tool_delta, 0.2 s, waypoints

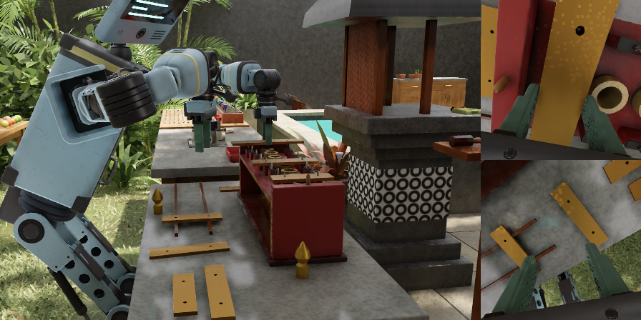R -100 226 1206, 0 100 0, -22 0 -98, 54. L 90 283 1603, 0 100 0, 14 0 -99, 48. Base. Camera 506, 0 22 98, 100 1 0

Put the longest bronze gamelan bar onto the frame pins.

R500500500501499500500 L500499508499500500490 B500500500
